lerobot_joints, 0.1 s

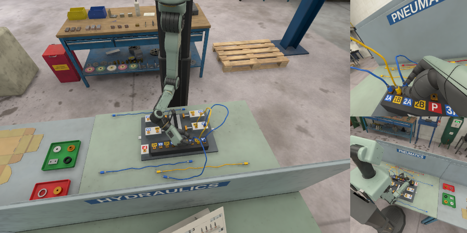R joints 13 1 97 59 -76 -7, 546 132 127, -13 80 -59, 98 18 2, 1, tips 22 41 148, 22 69 149, 8 55 75, -14 52 67. Torso joints 745. Base. Camera 1073 67 1033, -62 -4 -79, -5 100 -1
{"j1.pos": 12.5, "j2.pos": 0.9, "j3.pos": 97.3, "j4.pos": 59.0, "j5.pos": -75.7, "j6.pos": -7.2, "grip.pos": 1, "thumb_x.pos": 22.0, "thumb_y.pos": 41.5, "thumb_z.pos": 148.2, "index_x.pos": 21.6, "index_y.pos": 69.0, "index_z.pos": 149.4, "middle_x.pos": 8.5, "middle_y.pos": 54.6, "middle_z.pos": 75.2, "ring_x.pos": -13.7, "ring_y.pos": 52.3, "ring_z.pos": 67.0, "t1.pos": 745.2, "forward.pos": 0.0, "left.pos": 0.0, "turn_left.pos": 0.0}

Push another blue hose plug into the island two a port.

{"j1.pos": 12.6, "j2.pos": 0.0, "j3.pos": 96.1, "j4.pos": 61.1, "j5.pos": -73.2, "j6.pos": -11.9, "grip.pos": 0, "thumb_x.pos": 22.3, "thumb_y.pos": 56.5, "thumb_z.pos": 143.2, "index_x.pos": 23.8, "index_y.pos": 54.7, "index_z.pos": 144.3, "middle_x.pos": 8.5, "middle_y.pos": 54.6, "middle_z.pos": 75.4, "ring_x.pos": -13.6, "ring_y.pos": 52.3, "ring_z.pos": 67.1, "t1.pos": 745.2, "forward.pos": 0.0, "left.pos": 0.0, "turn_left.pos": 0.0}
